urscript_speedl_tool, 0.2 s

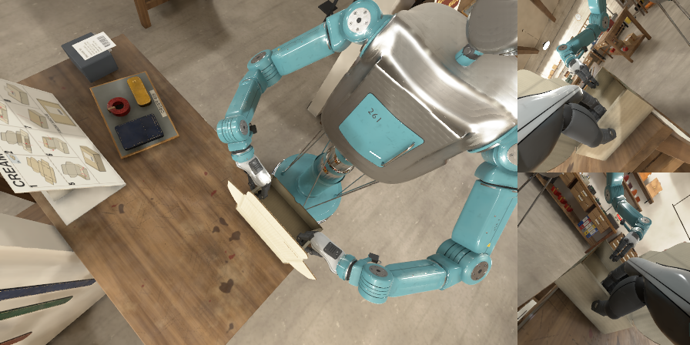R 118 767 224, 2 96 -28, 69 -22 -69, 11, tips 15 34 125, 21 60 125, 4 60 125. L 271 767 55, -28 96 5, 63 22 -74, 12, tips 15 -33 125, 21 -62 125, 4 -59 125. Base. Camera 822, 15 93 34, 99 -16 0

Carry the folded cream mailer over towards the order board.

speedl(in_tool([0.000, 0.000, 0.000, 0.00, 0.00, 0.00]), a=5) # right
rq_move(255) # right
set_thumb([0.000, 0.013, 0.001]) # right
set_index([0.000, -0.016, 0.001]) # right
set_middle([0.000, -0.015, 0.000]) # right
speedl(in_tool([0.000, 0.000, 0.000, 0.00, 0.00, 0.00]), a=5) # left
rq_move(244) # left
set_thumb([0.000, -0.015, 0.000]) # left
set_index([0.000, 0.017, 0.000]) # left
set_middle([0.000, 0.016, 0.000]) # left
set_base([0.000, 0.000, 0.00])
